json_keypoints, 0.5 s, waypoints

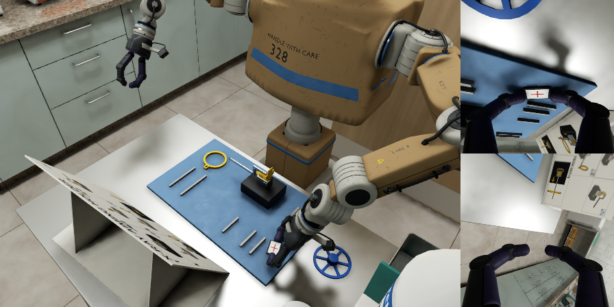R 436 -348 218, 65 14 -75, 70 28 66, 22, tips 0 -20 130, 0 19 131. L 458 216 14, 16 -38 -91, 92 39 0, 35, tips 0 26 130, 0 -25 130. Base. Camera 864 452 768, -53 -49 -69, -68 74 0
{"right": {"points": [357.7, -364.6, 307.2, 421.1, -353.4, 203.8, 450.6, -341.6, 231.7], "thumb": [0.0, -19.7, 130.0], "index": [0.0, 19.2, 131.1]}, "left": {"points": [438.4, 262.6, 122.6, 483.3, 227.1, 13.7, 433.0, 205.8, 13.5], "thumb": [0.0, 26.4, 129.8], "index": [0.0, -24.8, 130.0]}, "base": [0.0, 0.0, 0.000]}

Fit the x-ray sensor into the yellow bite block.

{"right": {"points": [357.6, -364.6, 307.4, 420.9, -353.4, 203.9, 450.5, -341.5, 231.9], "thumb": [0.0, -19.4, 130.5], "index": [0.0, 19.3, 131.0]}, "left": {"points": [423.3, 265.1, 158.1, 465.0, 225.7, 50.9, 428.5, 210.3, 49.7], "thumb": [0.0, 23.0, 128.8], "index": [0.0, -20.6, 129.1]}, "base": [0.2, 0.1, 0.000]}
